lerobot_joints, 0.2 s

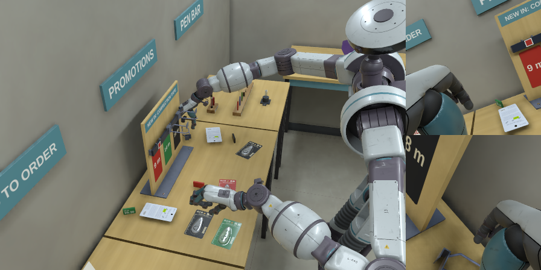R joints 85 42 -90 66 79 -37 5, 892 -299 54, 2 0 -100, 93 37 2, 46, tips 21 13 153, 22 103 155, 8 54 93. L joints -7 65 0 132 1 -41 75, 578 371 169, 54 -12 -83, -84 -14 -52, 41, tips 21 -16 153, 21 -100 154, 9 -54 93. Torso joints 545. Base. Camera 247 1332 1183, 26 -79 -56, -96 -29 -4
{"right_j1.pos": 85.0, "right_j2.pos": 41.9, "right_j3.pos": -89.7, "right_j4.pos": 65.5, "right_j5.pos": 78.9, "right_j6.pos": -36.6, "right_j7.pos": 5.1, "right_grip.pos": 38, "right_thumb_x.pos": 21.4, "right_thumb_y.pos": 12.6, "right_thumb_z.pos": 153.4, "right_index_x.pos": 21.6, "right_index_y.pos": 102.9, "right_index_z.pos": 154.7, "right_middle_x.pos": 8.4, "right_middle_y.pos": 54.5, "right_middle_z.pos": 93.0, "left_j1.pos": -7.4, "left_j2.pos": 65.0, "left_j3.pos": -0.5, "left_j4.pos": 131.6, "left_j5.pos": 1.0, "left_j6.pos": -41.3, "left_j7.pos": 74.8, "left_grip.pos": 34, "left_thumb_x.pos": 21.1, "left_thumb_y.pos": -16.1, "left_thumb_z.pos": 153.2, "left_index_x.pos": 21.4, "left_index_y.pos": -100.2, "left_index_z.pos": 154.5, "left_middle_x.pos": 8.7, "left_middle_y.pos": -54.4, "left_middle_z.pos": 92.8, "t1.pos": 545.3, "forward.pos": 0.0, "left.pos": 0.0, "turn_left.pos": 0.0}

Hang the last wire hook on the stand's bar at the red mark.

{"right_j1.pos": 84.4, "right_j2.pos": 41.8, "right_j3.pos": -89.8, "right_j4.pos": 65.7, "right_j5.pos": 78.2, "right_j6.pos": -36.1, "right_j7.pos": 5.8, "right_grip.pos": 36, "right_thumb_x.pos": 21.4, "right_thumb_y.pos": 16.1, "right_thumb_z.pos": 153.4, "right_index_x.pos": 21.6, "right_index_y.pos": 100.4, "right_index_z.pos": 154.7, "right_middle_x.pos": 9.1, "right_middle_y.pos": 54.4, "right_middle_z.pos": 93.1, "left_j1.pos": -7.4, "left_j2.pos": 65.0, "left_j3.pos": -0.5, "left_j4.pos": 131.6, "left_j5.pos": 1.0, "left_j6.pos": -41.3, "left_j7.pos": 74.8, "left_grip.pos": 34, "left_thumb_x.pos": 21.1, "left_thumb_y.pos": -16.3, "left_thumb_z.pos": 153.2, "left_index_x.pos": 21.4, "left_index_y.pos": -100.4, "left_index_z.pos": 154.5, "left_middle_x.pos": 8.8, "left_middle_y.pos": -54.4, "left_middle_z.pos": 92.9, "t1.pos": 545.3, "forward.pos": 0.0, "left.pos": 0.0, "turn_left.pos": 0.0}
